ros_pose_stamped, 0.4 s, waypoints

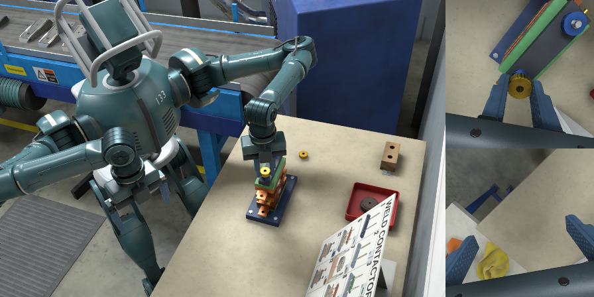R 385 -158 277, 0 0 -100, 0 100 0, 110. L 399 189 170, 0 0 -100, 54 84 0, 27. Base. Camera 1063 -327 1076, -62 37 -69, 59 80 -11
right_pose: {position: {x: 0.3854, y: -0.1579, z: 0.2765}, orientation: {x: 0.000, y: -1.000, z: 0.000, w: 0.000}}
right_gripper: {position: 0.1100}
left_pose: {position: {x: 0.3985, y: 0.1885, z: 0.1705}, orientation: {x: 0.283, y: 0.959, z: 0.000, w: 0.001}}
left_gripper: {position: 0.0268}
base: {forward: 0.0000, left: 0.0000, turn_left: 0.000}

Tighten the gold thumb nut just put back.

left_gripper: {position: 0.0418}
base: {forward: -0.0001, left: 0.0000, turn_left: 0.000}
